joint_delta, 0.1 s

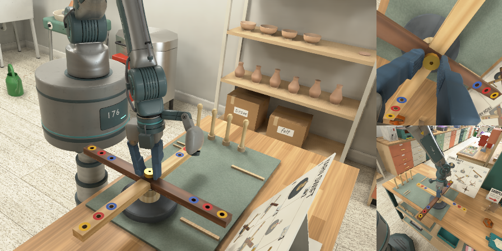R joints 28 41 104 8 31 37, 541 -247 116, 10 3 -99, 95 31 10, 29. Torso joints 304. Base. Camera 964 -811 654, -45 75 -48, 84 54 8

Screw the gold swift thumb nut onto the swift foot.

R494495511449474829486 B500500500
